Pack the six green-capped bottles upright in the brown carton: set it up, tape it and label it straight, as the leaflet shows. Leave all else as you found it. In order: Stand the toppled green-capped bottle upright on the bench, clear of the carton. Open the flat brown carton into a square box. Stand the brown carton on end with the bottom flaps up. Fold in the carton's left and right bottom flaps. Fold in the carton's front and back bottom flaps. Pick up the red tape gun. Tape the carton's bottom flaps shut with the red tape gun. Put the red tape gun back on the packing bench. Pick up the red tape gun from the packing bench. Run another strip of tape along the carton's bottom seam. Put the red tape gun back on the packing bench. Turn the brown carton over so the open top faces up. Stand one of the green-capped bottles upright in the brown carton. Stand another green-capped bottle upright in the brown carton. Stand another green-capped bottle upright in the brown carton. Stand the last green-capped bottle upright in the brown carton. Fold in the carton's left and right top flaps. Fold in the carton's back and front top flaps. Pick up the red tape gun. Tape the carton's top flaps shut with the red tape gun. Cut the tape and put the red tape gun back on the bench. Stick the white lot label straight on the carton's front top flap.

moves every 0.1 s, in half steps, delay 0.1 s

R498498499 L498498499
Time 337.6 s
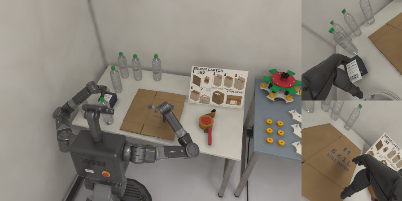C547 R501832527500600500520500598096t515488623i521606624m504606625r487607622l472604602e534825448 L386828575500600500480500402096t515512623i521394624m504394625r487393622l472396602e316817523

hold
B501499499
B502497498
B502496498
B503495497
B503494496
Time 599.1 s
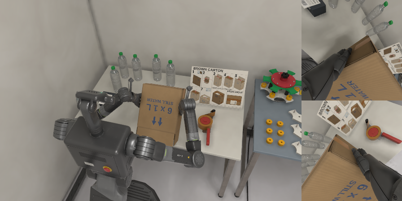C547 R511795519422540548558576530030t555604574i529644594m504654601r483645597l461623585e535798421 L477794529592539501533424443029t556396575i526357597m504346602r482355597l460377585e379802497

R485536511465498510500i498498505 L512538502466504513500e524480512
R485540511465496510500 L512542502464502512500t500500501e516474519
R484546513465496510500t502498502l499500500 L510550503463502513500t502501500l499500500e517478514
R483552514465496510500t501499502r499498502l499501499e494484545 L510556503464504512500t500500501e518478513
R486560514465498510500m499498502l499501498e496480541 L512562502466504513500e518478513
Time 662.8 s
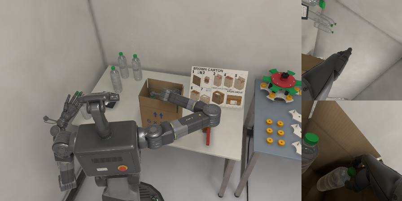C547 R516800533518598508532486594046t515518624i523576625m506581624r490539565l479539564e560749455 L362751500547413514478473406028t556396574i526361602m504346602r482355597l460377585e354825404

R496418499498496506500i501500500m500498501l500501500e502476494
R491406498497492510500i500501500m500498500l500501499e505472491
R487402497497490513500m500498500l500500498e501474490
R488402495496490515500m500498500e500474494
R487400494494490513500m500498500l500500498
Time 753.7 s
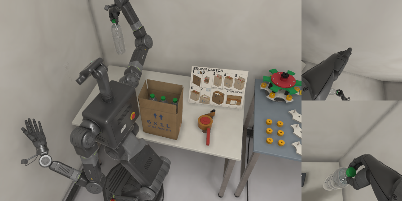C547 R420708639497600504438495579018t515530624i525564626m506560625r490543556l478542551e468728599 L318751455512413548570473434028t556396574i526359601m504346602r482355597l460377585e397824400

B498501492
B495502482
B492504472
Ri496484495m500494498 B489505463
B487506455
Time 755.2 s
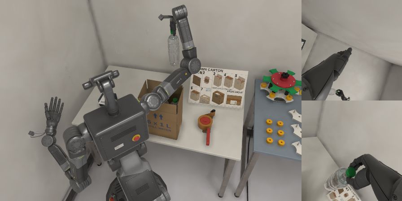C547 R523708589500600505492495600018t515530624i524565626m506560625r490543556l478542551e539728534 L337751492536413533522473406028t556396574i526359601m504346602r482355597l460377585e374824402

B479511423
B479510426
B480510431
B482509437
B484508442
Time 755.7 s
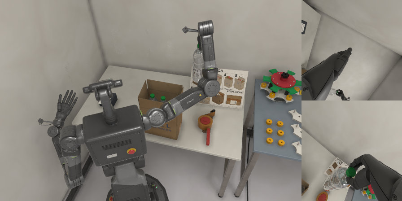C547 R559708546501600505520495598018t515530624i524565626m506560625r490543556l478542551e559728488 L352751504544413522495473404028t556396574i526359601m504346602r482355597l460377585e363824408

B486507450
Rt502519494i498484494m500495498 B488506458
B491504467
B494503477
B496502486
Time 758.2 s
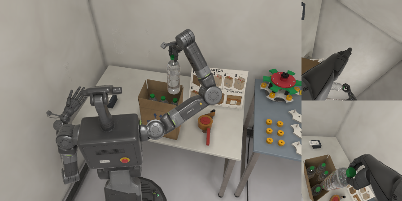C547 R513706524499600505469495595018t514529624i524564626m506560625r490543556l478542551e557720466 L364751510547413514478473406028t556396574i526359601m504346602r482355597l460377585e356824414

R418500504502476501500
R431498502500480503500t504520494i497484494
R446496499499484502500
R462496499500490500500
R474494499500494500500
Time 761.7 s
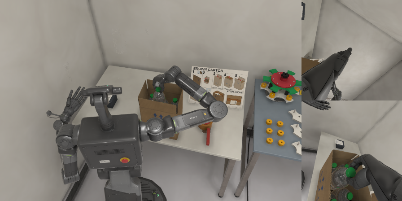C547 R492766521496600503434495575018t515529624i524564626m507560625r490543556l478542551e566741454 L364751510548413514478473406028t556396574i527360601m504346602r482355597l460377585e356825414

R497590500499494502500
R496588499499496502500
R496584499499498502500
R497576500499498502500
R499562502
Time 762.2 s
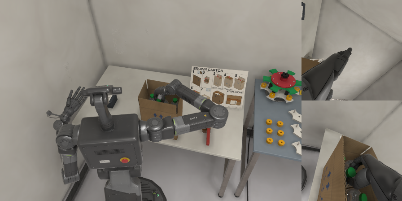C547 R492791521495600501431495572018t515529624i524564626m507560625r490543556l478542551e567746449 L364751510547413514478473406028t556396574i527359601m504346602r482355597l460377585e356825414

R499550502
R497538500
R496528499
R496520499
R497512500 Li500497496
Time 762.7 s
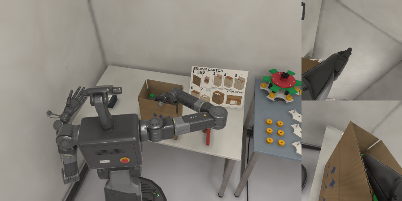C547 R492805521494600501431495572018t515529624i524564626m507560624r490543556l478542551e567748450 L364751510547413514478473406028t556396574i527359601m504346602r482355597l460377585e356825414

R497500500
hold
hold
hold
R498500499t502510497i498492497m500499499
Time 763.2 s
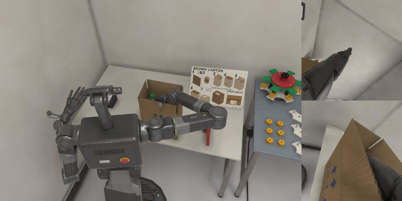C547 R492806521494600501431495572018t515529624i524564626m507560624r490543556l478542551e567748450 L364751510547413514478473406028t556396574i526359601m504346602r482355597l460377585e356825414

Rt501500500i500499500m500499500
R500500500t500499500i500501500m500501500
Rt500498500i500501500m500502500
Rt500498500i500501500m500502500
Rt500497500i500502500m500503500
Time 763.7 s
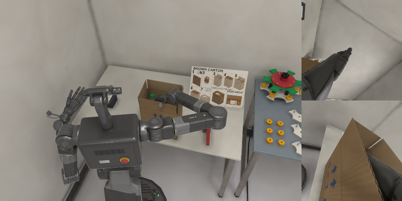C547 R492806521494600502431495572022t515527624i524567626m507562625r490543556l478542551e567748450 L364751510547413514478473406028t556396574i526359601m504346602r482355597l460377585e356825414

Rt500492500i500507499m500511500r500499502l500499501
Rt500492500i499511499m500514500r500498506l501498505
Ri499508499m499510500r500499505l500499504
Ri500503500r500499503l500499503
Rr500500502l500500502
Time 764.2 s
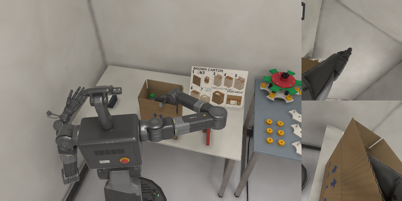C547 R492806521494600501431495572042t515519624i523577625m507575625r490541561l478540555e567748450 L364751510547413514478473406029t556396574i526359600m504346602r482355597l460377585e356825414

Rr500500502
R497484500i500499500r500500502
R497456500r500500502l500500502
R497430503r500500502
R499420504r500500502
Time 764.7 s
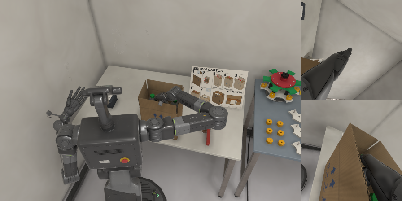C547 R492801521494600501431495572042t515518624i524575625m506575625r490541564l478540558e567748449 L364751510547413514478473406029t556396574i526359600m504346602r482355597l460377585e356825414

R496424499500502500500l501500501
R492436485501502498500r500499501 Li500501500
R486456467501502498500
R480480449l500499501 Li500497496
R486494464
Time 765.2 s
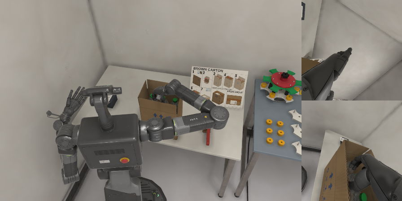C547 R490785516495600503432495573042t515518624i524575625m506575625r490540566l479540559e567746448 L364751510547413514478473406027t556396574i526362604m504346602r482355597l460377585e356825414

R501500508
R512500544
R518500560e496498533
R518500560e494494535
R518500560e494496535
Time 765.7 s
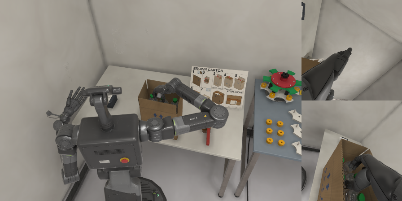C547 R492785522495600502432495573042t515518624i524575625m506575625r490540566l478539560e567745449 L364751510547413514478473406028t556396574i526360601m504346602r482355597l460377585e357824414

R518500560e494500535
R519498558e490500533
R518498557
R518498557
R516500558
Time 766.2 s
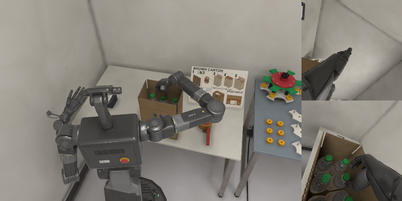C547 R497785537495600502432495573042t515518624i524575625m506575625r490540566l478539560e565745458 L364751510547413514478473406028t556396574i526360601m504346602r482355597l460377585e357824414

R516498558
R510484535
R500458500
R493434481r500501501
R491424482m500501501
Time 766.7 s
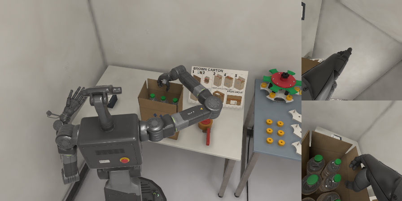C547 R499780544495600502432495573042t515518624i524575625m506575625r490540566l478539560e562745464 L364751510547413514478473406028t556396574i526359601m504346602r482355597l460377585e357824414

R494420492
R497418497e493474512
R497436500
R499468502
hold
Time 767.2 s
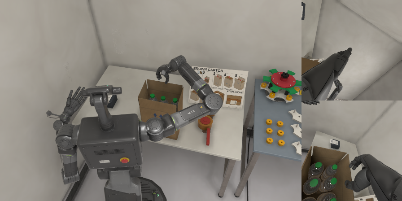C547 R499761543495600503432495573042t515518624i524575625m506576626r490540566l478539560e561739466 L364751510547413514478473406028t556396574i526359601m504346602r482355597l460377585e357824414

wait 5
R499500502
hold
hold
hold
B496502500
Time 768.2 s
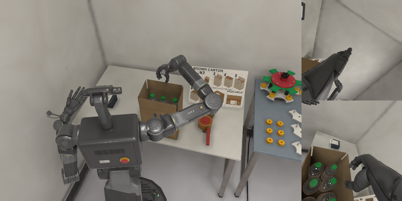C547 R499761543495600502432495573042t515518624i524575625m506576626r490540566l478539560e561739466 L364751510547413514478473406028t556396574i526359601m504346602r482355597l460377585e356824414

B486508499
B475513499
B471515499
R492490485 B478512499
hold
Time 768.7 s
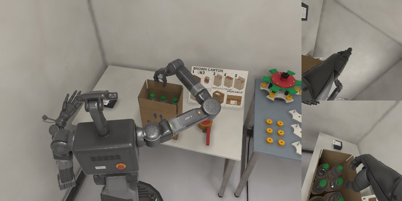C547 R494761531495600503432495573042t515518624i524575625m506576626r490540566l478539560e557739457 L358751499547413513478473406028t556396574i526359601m504346602r482355597l460377585e353824405

hold
hold
hold
hold
hold
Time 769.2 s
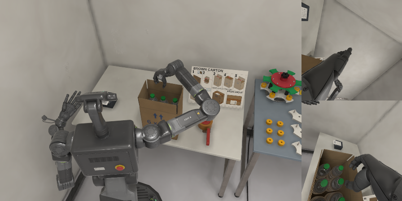C547 R494762533495600502432495573042t515518624i524575625m506576626r490540566l478539560e556739455 L359751501548413514477472407029t556396574i526359600m504346602r482355597l460377585e351824404

hold
hold
hold
L500500506
Li500501500
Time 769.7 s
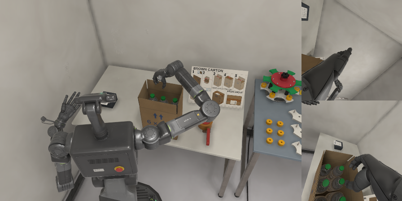C547 R494761531495600502432495573042t515518624i524575625m506576626r490540566l478539560e556739454 L358751499547413514477473406029t556396574i526359600m504346602r482355597l460377585e351824403

Rt500496501i500506500m500502500
Rt500480501i500523498m500514499r500500509l501499503 Li501497496
Rt500462494i499540491m499531495r498517537l500504524
Rt498455485i497546483m498546486r496557547l495533544 L497500500
Rt501464482m498541484r496580531l490574531
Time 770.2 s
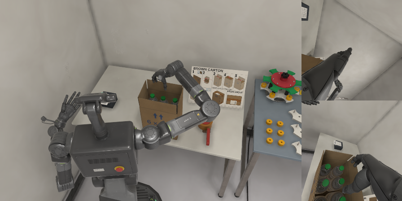C547 R494761531495600502432495573094t515492624i524605621m506597624r489545590l480538574e556739454 L359751499547413514477473406028t556396574i526360601m504346602r482355597l460377585e351824403

Rt500480486i498517489r500575503l489578505
Rt501493493m499510493l495556480 Li500497496
Rt500497496l500522482
Rt500502502i500498502m500498502r500500501l503498501 L500498500
R503496503502498501500t500508507i500492507m500492507r500492507l503495505 L517494501509502508500
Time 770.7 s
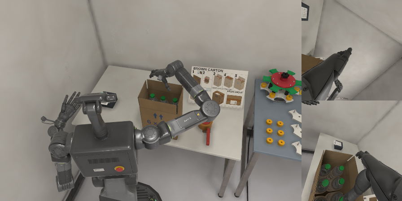C547 R494761531495600502432495573096t515464607i521630607m504630608r488629606l469622587e556739454 L359751499547413514477473406028t556396574i526360601m504346602r482355597l460377585e351824403

R510494503503494503500t500511509i500488510m500488510r500489509 L541486504521506518500e497504534
R515492504505494504500t500510508i500493506m500493505r500495504l500502499 L556482505528508523500e485502545
R515492504505494504500t500503502i500498500m500500499r500497502l500500499 L557480506528508526500e478498547
R515492504505492504500t500497498i500496502m500497502r500497502l500498502 L556480505528506526500e486498551
R513492503506492502500t500498498m500496503 L557480504529506524500e492498556
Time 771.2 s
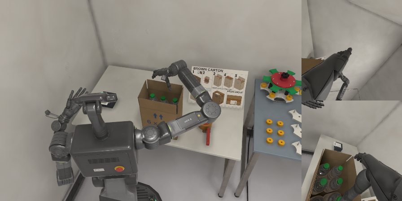C547 R497760532492600505429490570096t515475616i521620615m504621615r488620613l472616593e557740452 L371747499563422494476488404028t556396574i526359601m504346602r482355597l460377585e349825412

R513494503506494502500t500501501i500497503m500496504 L557484504529508524500e495498559
R513494503505494504500t500504503i500498502m500498502 L557484504528508526500
R513496503505492504500t500504503i500501500m500499500 L556486502528506526500
R513496503505492504500t500507503i500496502m500497501 L554488501529506524500
R513494500505494504500t500500499i500499500m500499500 L554488501529506524500
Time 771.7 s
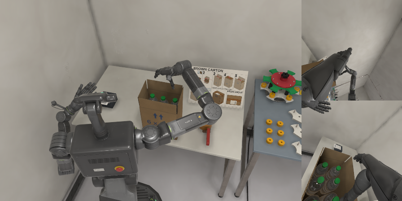C547 R501759533488599509425485564096t515477617i521616618m504616619r488617615l472614595e558741450 L388744499577443471470507405028t556396574i526359601m504346602r482355597l460377585e347824427

R511496499505494504500t500500499 L554490501528508526500
R511498499505492504500t500498499i500502499m500501500 L552492500528508526500
R513498500504492501500 L552492500529506524500
R511496499504494501500t501500501 L551492501529506524500
R511496499505494504500t500500501 L548492502529506524500
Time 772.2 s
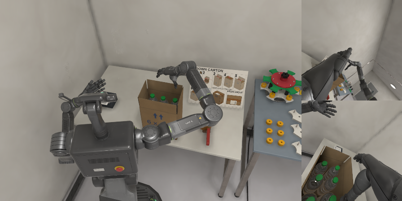C547 R505758534485598513421480558096t515478617i521616618m504616620r488617615l472614595e558742448 L403743499585472454460524411028t556396574i526359601m504346602r482355597l460377585e346819442

R511498499505494504500 L546492502528506526500
R510498498505492504500 L543492502528506526500
R510498498505492504500t500500499 L540492502529508524500
R511498496505494504500 L539492504529508524500
R511498496506494502500 L537492505529506524500
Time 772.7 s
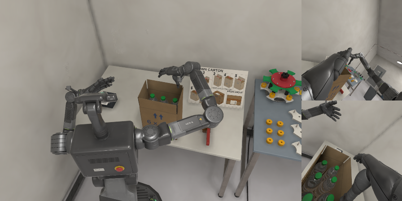C547 R508758534480597516419475552096t515478618i521616618m504616620r488617615l472614595e559743447 L415743500584505445447535422028t556396574i526359601m504346602r482355597l460377585e345811458

R511498496506494502500 L535494506529506524500
R511498496505492504500 L531494510529506524500
R511498496505492504500 L528496516529506524500
R510498495505494504500 L525496526529506524500
R510498495505494504500 L520498535529506524500
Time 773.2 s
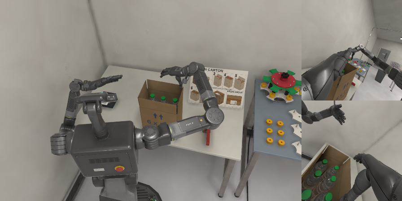C547 R511758533476595519416470546096t515478617i521616618m504616620r488617615l472614595e560743445 L424743504575538446434539436028t556396574i526359601m504346602r482355597l460377585e345799473

R510498495506492502500 L514500543529506524500
R510498495506492502500 L508504549529506524500
R510498495505494504500 L506506552529508524500
R511498493505494504500 L506506552529508524500
R509500492505492504500 L507514545529506524500
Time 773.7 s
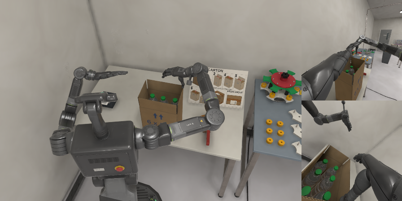C547 R514759533471593522415465539096t515478617i521616618m504616620r488617615l472614595e560744443 L427746517559567455421537451029t556396574i526359600m504346602r482355597l460377585e348783485

R509500492505492504500 L506522536529506524500
R508500494505494504500 L505534528529506524500i500501500
R508500494506494502500 L505544519529506524500
R506502492504492501500 L504556508532506524500i500497496
R508502494505492504500 L502564501532508524500
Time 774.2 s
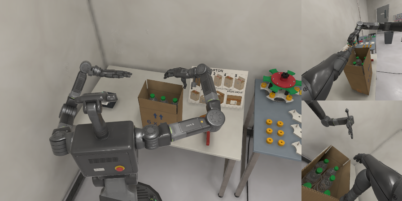C547 R517759532467591524414460531096t515478617i521616618m504616620r488617616l472614595e560745442 L428756527539588473411528465027t556396574i526362604m504346602r482355597l460377585e350773490

R508502494505494504500 L501568496529508524500
R508502494506494502500 L501572493529506524500
R509502492506494502500 L501574493529506524500i501497496
R509502492505492504500 L501572493529508524500
L501546496520506517500
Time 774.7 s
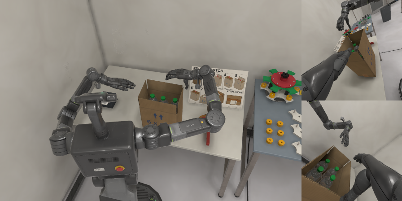C547 R520760531462589526413456524096t515478617i521616618m504616620r488617616l472614595e561745441 L428776527516599496404514477028t556396574i526360601m504346602r482355597l460377585e348777488

L500518497
R497498497 Li500497496
hold
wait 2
L498496496
R500496494 L495496493
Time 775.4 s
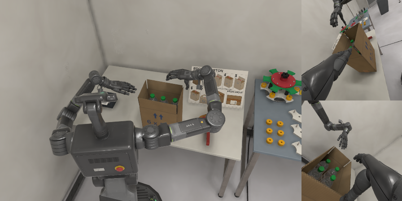C547 R520761530461589525413456522096t515478617i521616618m504616620r488617616l472614595e561745441 L428780527510599502403510480028t556396574i526360601m504346602r482355597l460377585e348779487

hold
R497496495
hold
hold
R493542499 L505538494
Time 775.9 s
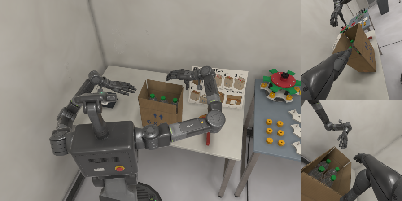C547 R520761530461589525413456522096t515478617i521616618m504616620r488617616l472614595e561745441 L428780526510599502403510480028t556396574i526360601m504346602r482355597l460377585e347779487

R484580500501500498500 L515574489
R469572505 L526566485502500501500
R457536511 L535528483502500504500
R447514513 L541502482499500510500
R446508515 L541492482497500516500
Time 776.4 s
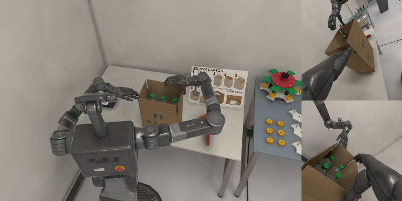C547 R515774531462589526413456522096t515478617i521616618m504616620r488617616l472614595e561747441 L433791524509600502402509480028t556396574i526359601m504346602r482355597l460377585e349785485

R445512516t501500501 L541492482496500517500
R446522517501500498500t502501501e495502522 L541498482496500517500
R453532515498500493500t501502501e493498523 L536504486496502517500
R456540515495502488500t500503501 L532508487497502519500m503498497
R463544513491504479500 L525510489497502516500i501497496m504498497
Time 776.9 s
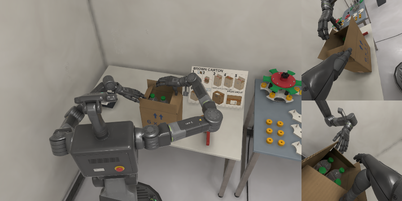C547 R502779535465590525412459523096t517476617i521616618m504616620r488617616l472614595e559748446 L443791520495600499402495479027t556396574i526359601m502348604r482355597l460377585e360779490

R468546510490504471500t498503501 L519510490497502513500i501497495m504497496
R475544508492504469500 L512510492498502509500i502496495
R479542506490504471500 L506506492499504507500i502496494m504499498
R484540507491504474500t497503501 L501500493499504507500i501497494
R488536505492504478500 L494494498i501497495m504500500
